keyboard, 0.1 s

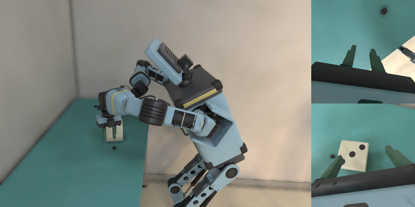R -207 636 1351, -68 69 -25, -45 -13 88, 110. L -199 642 1070, 1 100 0, 90 -1 44, 36. Base. Camera 786, 2 39 92, 100 -5 0

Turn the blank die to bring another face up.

R> d8 f4 s6 k2 e3 j2
